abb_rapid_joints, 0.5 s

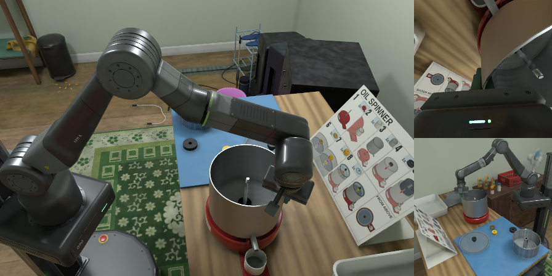R joints -14 52 56 18 66 -71, 693 162 1000, 3 30 -95, -98 18 2, 5. Torso joints 505. Base. Camera 649 -356 1688, -22 68 -70, 95 31 -1
MoveAbsJ [-14.3,51.8,56.3,17.7,66.4,-71.3], vmax, fine, tool0;
g_MoveTo 4.5;
Set_torso [504.9];
Set_base [0.0,0.0,0.0];

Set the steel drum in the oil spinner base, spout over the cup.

MoveAbsJ [-14.2,52.9,55.9,18.1,66.9,-71.4], vmax, fine, tool0;
g_MoveTo 0.0;
Set_base [-0.1,0.0,0.0];
